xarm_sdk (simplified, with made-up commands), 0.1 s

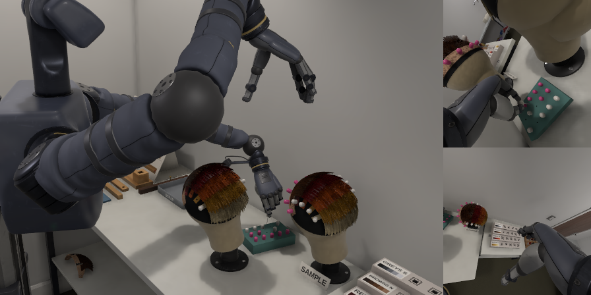R 487 -148 618, 0 0 -100, 100 0 0, 96, tips 15 -12 123, 21 106 124, 4 106 125, -13 107 122, -28 104 102. L 637 277 114, 24 1 -97, 0 100 1, 0, tips 15 -37 124, 16 -58 125, 6 -44 66, -10 -40 58, -22 -40 53. Base. Camera 189 -1001 849, 20 91 -36, 98 -21 3
right.set_servo_cartesian([487.0, -147.8, 618.3, -179.9, 0.0, 89.9])
right.set_gripper_position(850)
right.move_thumb(14.9, -12.0, 123.1)
right.move_index(21.1, 105.6, 124.2)
right.move_middle(3.9, 106.3, 125.3)
right.move_ring(-12.5, 106.7, 121.6)
right.move_little(-28.1, 104.4, 102.2)
left.set_servo_cartesian([637.2, 276.6, 114.4, 179.6, 13.8, -179.9])
left.set_gripper_position(0)
left.move_thumb(15.0, -36.8, 124.1)
left.move_index(15.8, -58.3, 125.0)
left.move_middle(6.4, -44.4, 66.0)
left.move_ring(-9.8, -40.5, 58.0)
left.move_little(-21.5, -40.5, 52.7)
base.move(0.0, 0.0, 0.0)

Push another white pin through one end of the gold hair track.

right.set_servo_cartesian([487.1, -148.3, 618.3, -179.9, 0.0, 89.9])
left.set_servo_cartesian([628.2, 263.3, 163.7, 178.9, 7.3, -177.6])
left.move_thumb(16.5, -50.5, 119.4)
left.move_index(17.8, -45.4, 120.2)
left.move_middle(6.3, -44.3, 64.3)
left.move_ring(-9.8, -40.8, 57.4)
left.move_little(-21.3, -40.7, 52.1)
